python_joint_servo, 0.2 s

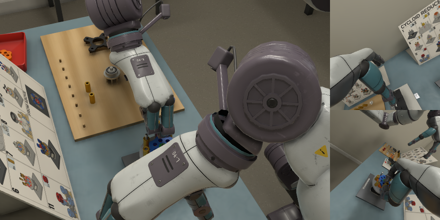R joints 140 45 -102 114 120 -46 -34, 628 5 913, 0 10 -99, -2 99 10, 0, tips 24 43 133, 27 71 136, 9 55 79. L joints 112 56 -48 115 65 -98 47, 734 276 1047, 0 0 -100, -100 0 0, 119, tips 22 14 152, 30 -130 154, 6 -130 154. Torso joints 278. Camera 824 529 1538, -27 -65 -72, -93 37 1
right.servo_j([2.443, 0.788, -1.785, 1.995, 2.099, -0.796, -0.588])
right.gripper.move(0.000)
right.move_thumb(0.024, 0.043, 0.133)
right.move_index(0.027, 0.071, 0.136)
right.move_middle(0.009, 0.055, 0.079)
left.servo_j([1.959, 0.982, -0.833, 2.003, 1.139, -1.702, 0.814])
left.gripper.move(0.119)
left.move_thumb(0.022, 0.014, 0.152)
left.move_index(0.030, -0.130, 0.154)
left.move_middle(0.006, -0.130, 0.154)
torso.move(0.278)

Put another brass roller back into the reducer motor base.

right.servo_j([2.441, 0.783, -1.793, 1.990, 2.091, -0.797, -0.575])
right.move_thumb(0.026, 0.048, 0.131)
right.move_index(0.027, 0.067, 0.134)
right.move_middle(0.009, 0.056, 0.079)
